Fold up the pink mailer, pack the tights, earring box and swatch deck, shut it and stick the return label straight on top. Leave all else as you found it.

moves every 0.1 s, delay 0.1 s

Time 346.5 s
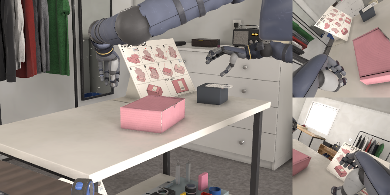C511 R580553688434575499429437531063t515508625i521586625m504586625r488587622l472589609e683541628 L478558609502600510489510401004t515463624i521444625m504444625r487443622l472441610e500505507

R544485536512511504500e519492492
R539485530511511502500e516493492
R533487524510509501500e513494494
R526489518508507501500e510495495
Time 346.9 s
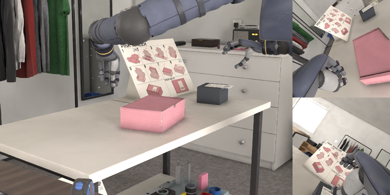C511 R597547702432570520437429531063t515508625i521586625m504586625r488587622l472589609e692538624 L478558609502600510489510401004t515463624i521444625m504444625r487443622l472441610e500505507

R519492513505505501500e507496497
R512496508503503500500
R505499503
hold
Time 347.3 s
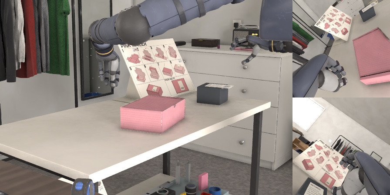C511 R606543709433567532440426529063t515508625i521586625m504586625r488587622l472589609e695536622 L478558609502600510489510401004t515463624i521444625m504444625r487443622l472441610e500505507

hold
hold
R500522500t500501499i500497500m500498500r500498500l500499500
R500545500t500510499i500488500m500489500r500489500l500490500
R499554500t500511500i500487500m500488500r500488500l500489500
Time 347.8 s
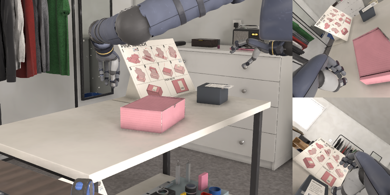C511 R606547709433567532439426529062t515508625i521585625m504586625r488587622l472588609e693538621 L478558609502600510489510401004t515463624i521444625m504444625r487443622l472441610e500505507

R499553500t500512500i500488500m500488500r500488500l500490499
R500553500t500509500i500495500m500495500r500495500l500492499e474514493
R500550500500501500500t500502500i500496500m500496500r500495500l500496500e477510497
R500531499t500502500m500497500l500497500
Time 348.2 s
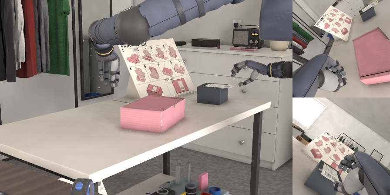C511 R606570709433567532440426529035t515521624i521571625m504572625r488573622l473575609e681546616 L478558609502600510489510401004t515463624i521444625m504444625r487443622l472441610e500505507

Rt500501500i500499500m500499500
Rt501514497i500493499m500497499
Rt500503500i500499500m500499500
R499500501t500504500i500498500m500498500r500499500
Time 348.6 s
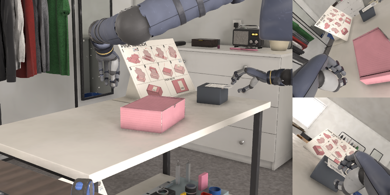C511 R606578709433567533440426529024t516529623i521566625m504569625r488570622l472572609e677547616 L478558609502600510489510401004t515463624i521444625m504444625r487443622l472441610e500505507

R491502504t499495502i500503501m500500501
R484503506500501500500t500499501i500500501m500498501r500497500l500497500
R485502506500502500500t500503500i500498500m500499500
R490500505t500503500i500497500m500497500r500497500l500497500
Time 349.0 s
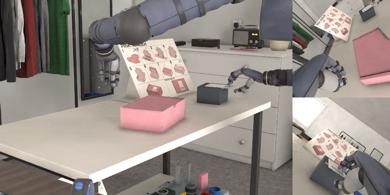C511 R601579711433567533440426530026t515526625i521567626m504568626r488568622l472570609e674548618 L478558609502600510489510401004t515463624i521444625m504444625r487443622l472441610e500505507

R492499503t500504499i500497499m500499499r500497500l500497500
R494500503t500507498i500496499m500498499r500498500
R497500502t500501500i500499500m500499500
R499500501t500503499i500498500m500499500
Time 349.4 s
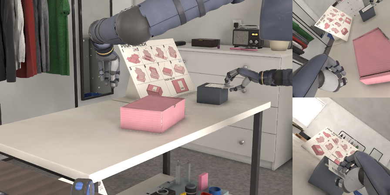C511 R598579712434567534441426530018t515531624i521564625m504566625r488565622l472567609e672549619 L478558609502600510489510401004t515463624i521444625m504444625r487443622l472441610e500505507

Rt500504499i500497499m500499500
Rt500501501i500497500m500497500r500495500l500496500
Ri500497501m500496501l500495500
Rt500500501i500498501r500495500l500495500
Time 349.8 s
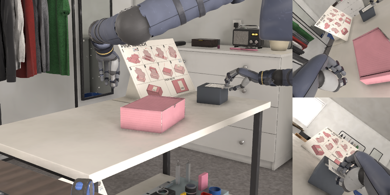C511 R598579712434567534440426530012t515535623i521561624m504564625r488564622l472566609e671549619 L478558609502600510489510401004t515463624i521444625m504444625r487443622l472441610e500505507

Rt500503500i500496500m500495500r500494500l500495500
Rt500504500i500494500m500494500r500495500l500495500
Rt500504500i500498500m500494500r500494500l500495500
Rt500505500i500500499m500500499r500494500l500495500
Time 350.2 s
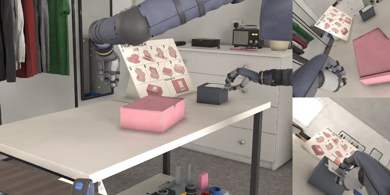C511 R598579712434567534441425530008t515535625i521557626m504559626r488556622l472558609e671549619 L478558609502600510489510401004t515463624i521444625m504444625r487443622l472441610e500505507

Rt500504498i500496498m500498498l500495500
Rt501508497i499494498m500497498r500498499
Rr500497498
hold
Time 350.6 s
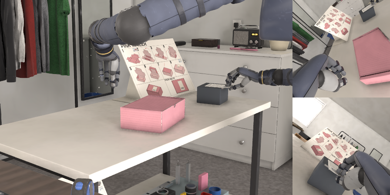C511 R598578712434566534441425530004t515537624i521555625m504557625r487554622l472553609e671549619 L478558609502600510489510401004t515463624i521444625m504444625r487443622l472441610e500505507

Ri500496499
hold
Rt501507498i500495498m500498499
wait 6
R500502500
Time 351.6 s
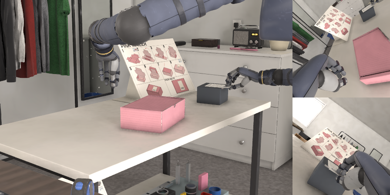C511 R598578712433566534441425530003t515538624i521555625m504557625r487553622l472553609e671549619 L478558609502600510489510401004t515463624i521444625m504444625r487443622l472441610e500505507

R500498500
R500493500
R500490500t500504499m500499500
R500487500i500496499
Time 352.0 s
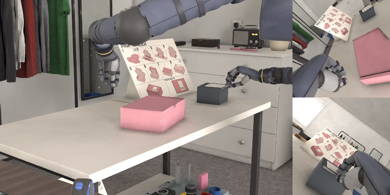C511 R598576712434567534440426530000t515541623i521554624m504555624r487552621l472553609e672548619 L478558609502600510489510401004t515463624i521444625m504444625r487443622l472441610e500505507

R500481500
R501473500
R500470499t500503499m500499500e519492505
R500470499
